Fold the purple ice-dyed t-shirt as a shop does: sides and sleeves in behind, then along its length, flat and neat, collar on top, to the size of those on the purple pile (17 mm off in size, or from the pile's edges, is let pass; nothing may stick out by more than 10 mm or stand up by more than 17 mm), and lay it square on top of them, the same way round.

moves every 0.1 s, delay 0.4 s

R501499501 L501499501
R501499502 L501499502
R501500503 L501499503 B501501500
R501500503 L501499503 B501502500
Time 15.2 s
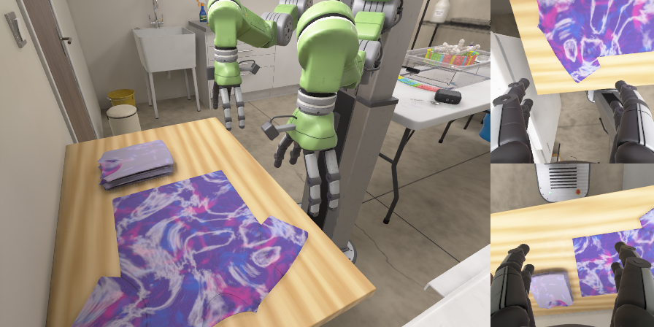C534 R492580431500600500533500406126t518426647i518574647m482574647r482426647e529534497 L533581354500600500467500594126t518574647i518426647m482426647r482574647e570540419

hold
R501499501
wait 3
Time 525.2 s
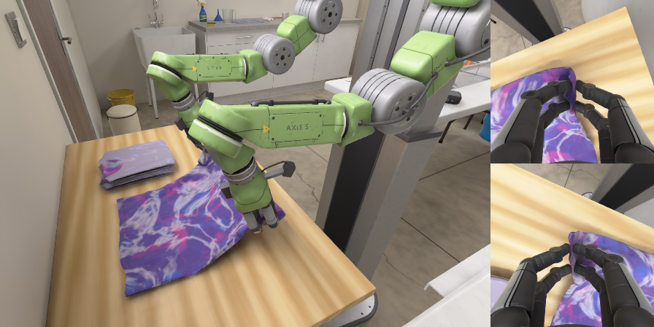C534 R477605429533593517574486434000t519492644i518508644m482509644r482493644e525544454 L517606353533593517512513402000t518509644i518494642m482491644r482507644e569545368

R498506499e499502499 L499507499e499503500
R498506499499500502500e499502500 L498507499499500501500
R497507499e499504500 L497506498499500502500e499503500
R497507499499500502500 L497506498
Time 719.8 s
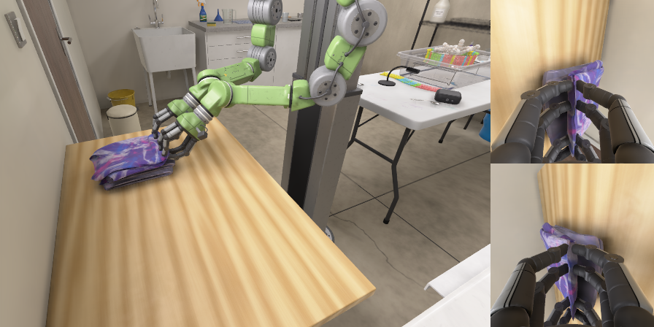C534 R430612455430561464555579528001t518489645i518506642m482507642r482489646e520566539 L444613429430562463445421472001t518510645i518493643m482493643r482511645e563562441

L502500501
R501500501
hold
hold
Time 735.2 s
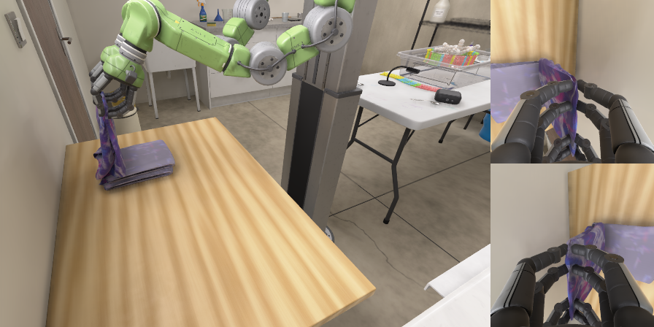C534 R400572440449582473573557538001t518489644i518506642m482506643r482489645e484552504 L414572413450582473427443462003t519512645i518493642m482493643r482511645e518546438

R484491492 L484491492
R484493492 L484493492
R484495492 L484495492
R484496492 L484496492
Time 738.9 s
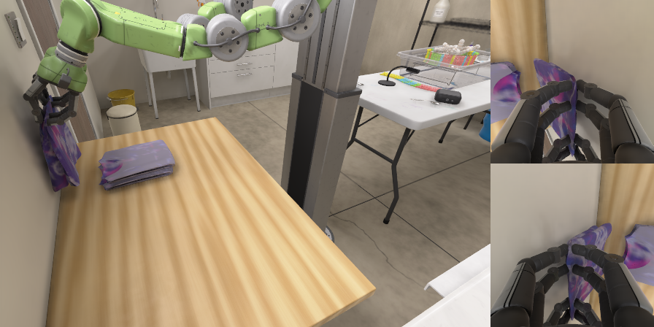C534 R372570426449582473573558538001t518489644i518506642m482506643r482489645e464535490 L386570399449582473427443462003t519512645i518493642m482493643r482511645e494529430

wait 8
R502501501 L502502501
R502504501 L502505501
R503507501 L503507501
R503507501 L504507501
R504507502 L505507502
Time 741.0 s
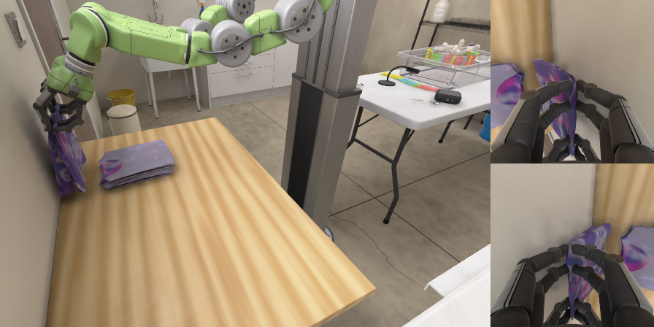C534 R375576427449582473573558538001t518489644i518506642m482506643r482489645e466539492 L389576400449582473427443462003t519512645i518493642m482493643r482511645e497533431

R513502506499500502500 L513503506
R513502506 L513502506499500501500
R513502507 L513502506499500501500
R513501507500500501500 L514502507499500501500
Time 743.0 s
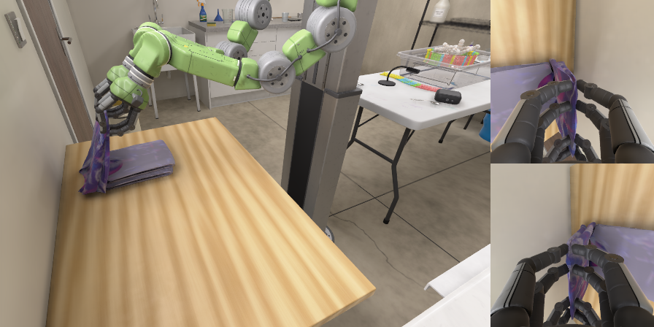C534 R400584440441574469566567534001t518489644i518506642m482505642r482489645e492559510 L414584413441575469434433466003t519512645i518493642m482493642r482511645e526553439

R513509506499500502500 L512509506499500502500
R512509506499500502500 L513510506499500502500
R512510506499500503500 L512509506499500502500
R512510506 L512510506499500502500
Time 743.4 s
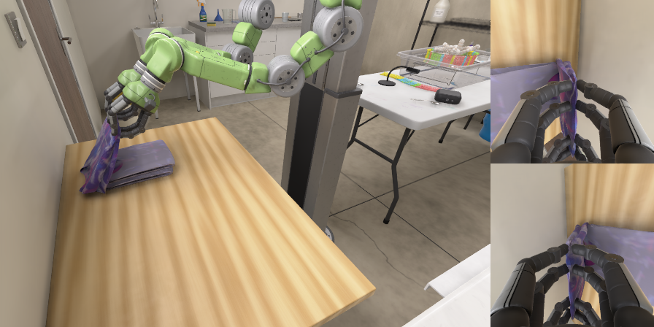C534 R405588442439573468565569533001t518489644i518506642m482505642r482488645e497561514 L419588416439573468435431466003t519512645i518494642m482493642r482511645e533556440

R512510506499500502500 L512510506499500502500
R511509505499500502500 L511510506499500502500
R511511505499500502500 L511510505499500502500
R510511505499500502500 L510510505499500503500
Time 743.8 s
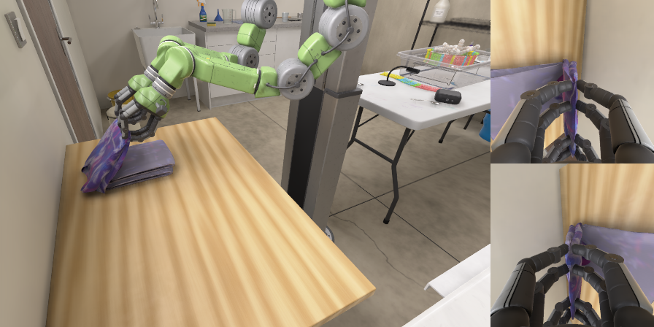C534 R410592445437570467563571532001t518489644i518506642m482505642r482489645e503563519 L424592418437571467437429468003t519512646i518494642m482493642r482511645e540558441

R510511505499500502500 L510511505499500502500
R510510505499500503500 L510510505499500502500
R510510505499500503500 L510510504499500502500
R510511505499500502500 L510510504499500502500
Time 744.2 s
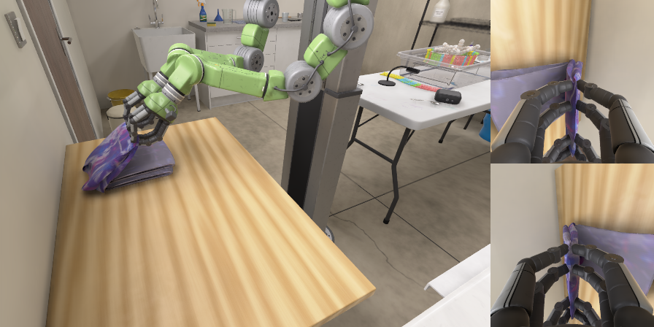C534 R414596447435568466561573531001t518489644i518506642m482505642r482489645e507565524 L428596420435568466439427469003t519512646i518494642m482493642r482511645e545560442

R509510504498500502500 L509510504499500503500
R509510505 L509510505
R509509505499500502500 L509510505499500502500r500466478
R508508504499500502500 L509509504499500502500
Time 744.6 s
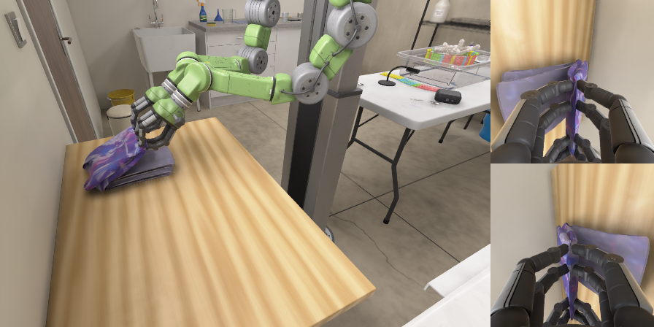C534 R418601449433566466558575530001t518489644i518506642m482505642r482489645e511566528 L432601422434566465441425470003t519512646i518494642m482493642r482511645e551561442

R508509504499500502500 L509509504499500502500
R509508504 L508508504
R509507504500500501500 L508507504499500501500
R508506504 L508506504
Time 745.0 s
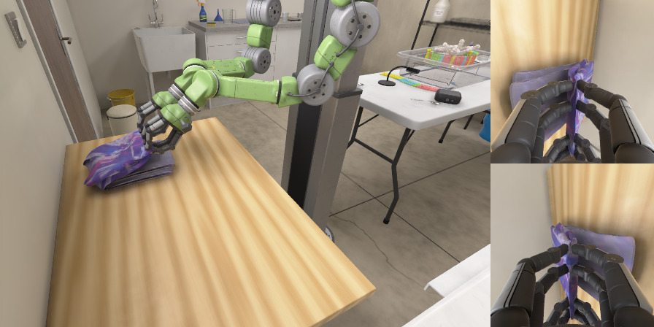C534 R421605451432564464557577529001t518489644i518506642m482505642r482488645e515566531 L435605424432564464444423471003t519512646i518494642m482493642r482511645e555562442

R508506504 L509506504
R508505504 L509505504
R508504504 L508504504
R508504504 L507504504
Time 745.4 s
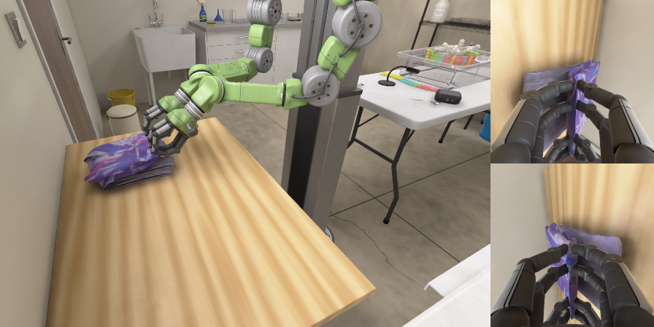C534 R424608452430562464555578528001t518489644i518506642m482505642r482489645e517566534 L438609426431562464445422472002t519512646i518494642m482493642r482511645e558562442

R508504504 L507504504
R507504504 L508503504
R506503503 L507502503
R504501502
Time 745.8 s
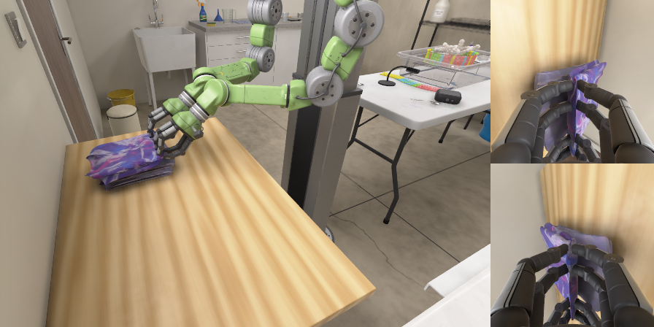C534 R427611454430562464555579528001t518489644i518506642m482505642r482488645e519566537 L441611427430562463445421472002t519512646i518494642m482493642r482511645e561563441

L502501501
hold
hold
hold
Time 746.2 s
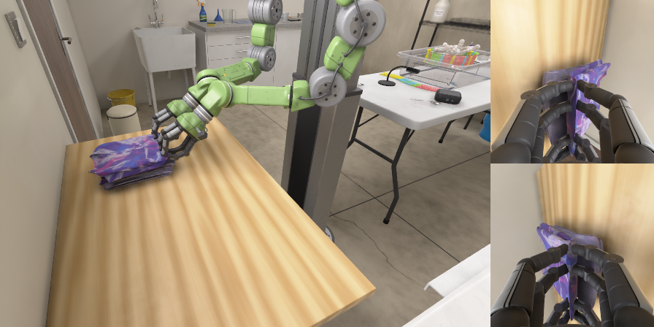C534 R430613455430562464555578528001t518489644i518506642m482505642r482488645e520566539 L444613429430562463445421472002t519512646i518494642m482493642r482511645e563563441

hold
R502500501 L502499501
R503501501 L503500501
R504501502 L504501502
R505501502 L504501502
R504501502 L504501502
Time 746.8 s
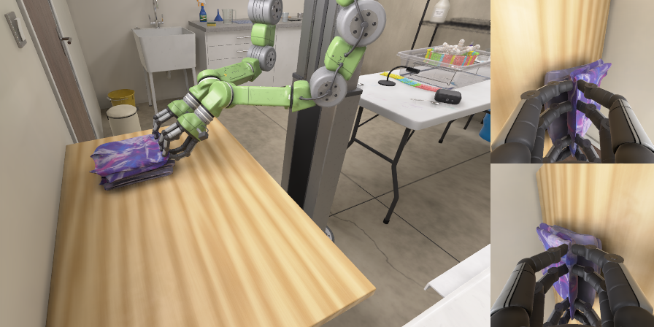C534 R430613455430562464555578528001t518489644i518506642m482505642r482489645e520566539 L444613429430562463445421472002t519512646i518494642m482493642r482511645e563563441

R503501502 L503501502
R503501502 L503501501
hold
hold
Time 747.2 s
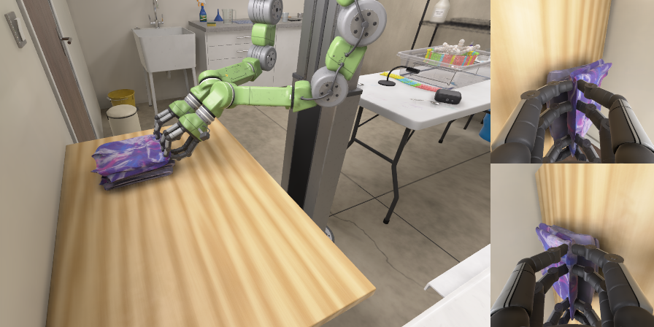C534 R431613456430562464555579528001t518489644i518506642m482505642r482488645e521566540 L445613429430562463445421472002t519512646i518494642m482493642r482511645e564563441

L501499501
hold
hold
hold
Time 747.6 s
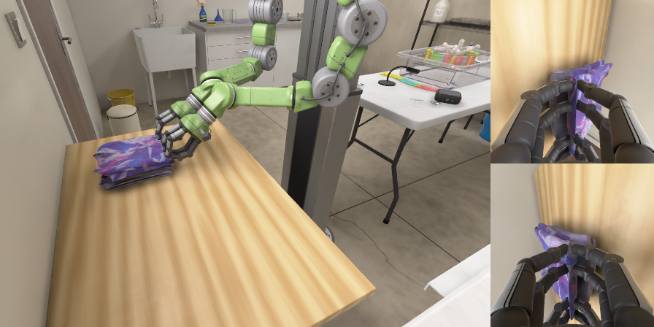C534 R432614456430562464555579528001t518489644i518506642m482505642r482488645e521566541 L446614430430562463445421472002t519512646i518494642m482493642r482511645e565563441

hold
R501499500t500523488i500473484r500533480 Li500528483m500528483
R500498500t500517492i500481491m500481490r500525487 L500499500t500481491i500520490m500520490r500474486
R499497500t500503499i500499500m500499500r500507497 L499498499t500495498i500502500m500502500r500492497
R499496499t500495501i500510504m500511504r500496501 L499496499t500504501i500491504m500491504r500504501
R499496499t500489501i500517504m500518504r500489501 L499496499t500510500i500483504m500484504r500511501
R499496499t501492502i500513504m500513504r500492502 L499496499t499506500i500488503m500489503r500508501
R499496500t500491501i500512502m500512501r500490501 L499496500t500508500i500489501m500489501r500510500
R500496500t500497500i500504500m500504500r500496500 L500496500t500502500i500497500m500496500r500504500
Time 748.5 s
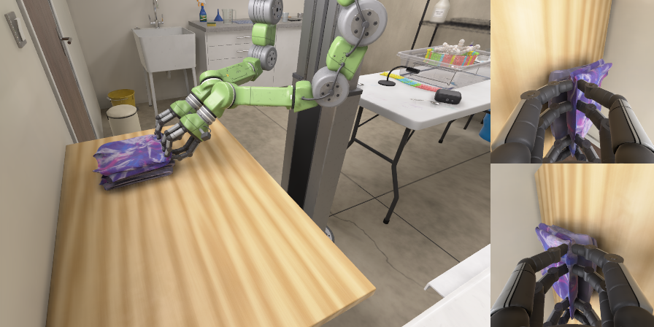C534 R432614456430562464555578528002t518488645i518507643m482507643r482488645e521566541 L446614429430562463445421472005t519513646i518493643m482492643r482511646e565563441

R502497501t500495500i500506500m500506500r500493500 L502497501t500506500i500494500m500494500r500507500
R505498502t500498500i500502500m500501500r500498500 L505497502t500503500i500497500m500497500r500503500
R507498504t500496500i500504500m500503500r500496500 L507498504501500499500t500504500i500496500m500496500r500504500
R509498504501500498500t500498500 L509499504501500498500
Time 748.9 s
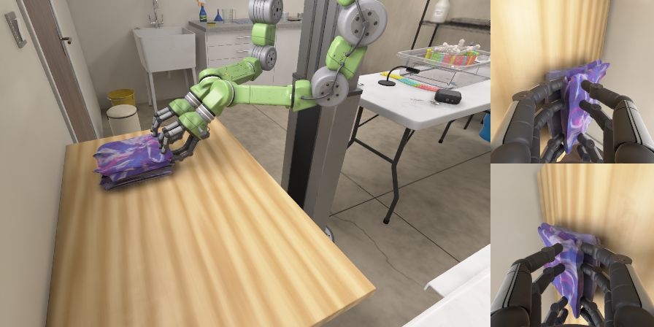C534 R431612456430562464555579528028t518478647i518522647m482522647r482479647e521566540 L445612429430562463445421472027t518521646i518478647m482479647r482521646e564562441

R510498505502500496500 L509498505502500496500
R510499505503500494500 L510498505503500495500i500499500
R509498505503500493500 L509497505504500493500
R508496504504500492500 L509497504504500492500
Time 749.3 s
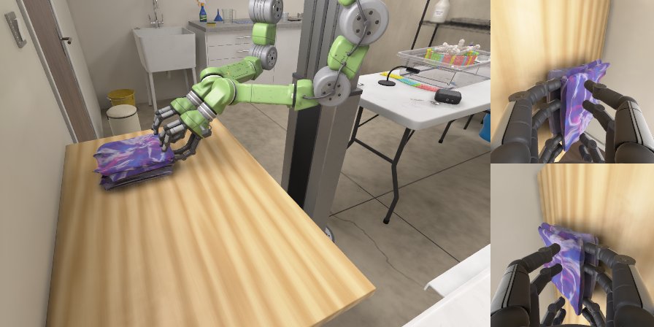C534 R433611457430562464555578528036t518474647i518526647m482525647r482475646e522565541 L447611430431563464444422471036t519526646i518474647m482474647r482526646e566562440

R508495504505500491500 L507494504504500490500
R506493503505500490500 L507493503505500489500e491500502
R504491502506500489500 L504490502506500489500
R502488501506500489500 L502489501506500489500
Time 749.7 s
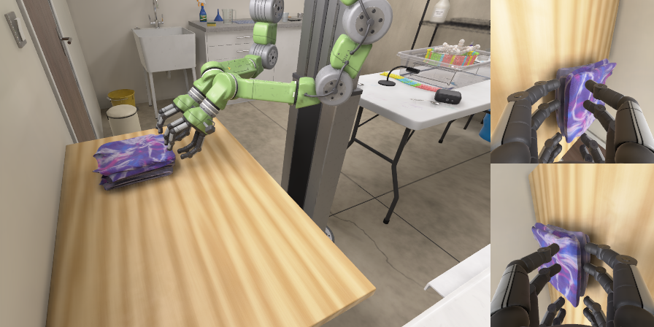C534 R437611459436569467562572531038t518473647i518527647m482527647r482473646e522565542 L451611432436569467438428468037t519527646i518473647m482473647r482527646e567561440

R500486500506500489500 L499487500505500489500
R498487499505500489500 L498486499505500489500
R496487498505500490500 L496487498505500490500
R496489498505500491500e482500479 L495488498504500491500
